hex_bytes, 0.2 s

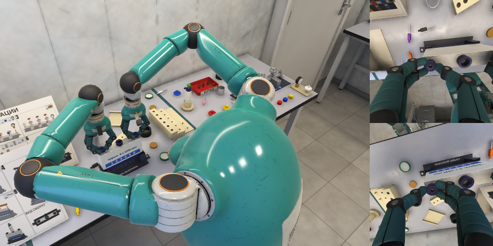R -159 753 756, -1 100 0, -89 0 -45, 16, tips 0 -17 145, 12 15 146, -12 16 147. L -271 752 674, -1 100 -1, 89 2 46, 13, tips 0 16 144, 12 -16 147, -12 -13 146. Base. Camera 924, 3 67 74, 100 -4 0

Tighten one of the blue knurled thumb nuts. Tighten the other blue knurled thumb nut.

8048057FF802800D3AFEB8008008008008008008008008007FC8018017FB7FED19FF3800800800800800800800800800800800800
